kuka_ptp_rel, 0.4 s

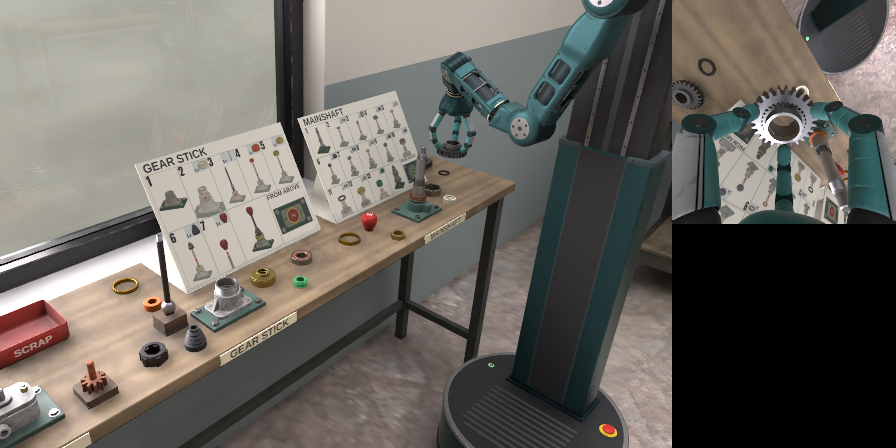R joints 97 17 100 -34 -93 -130, -31 -410 169, 0 0 -100, 91 41 0, 66, tips 0 -41 151, 38 22 152, -34 20 152. Torso joints 792. Base. Camera 1357 481 739, -64 -62 -46, -70 71 2

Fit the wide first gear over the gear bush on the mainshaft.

PTP_REL {A1 -9.44, A2 3.27, A3 10.49, A4 -1.67, A5 -11.37, A6 -7.93}
GRIP(51.1)
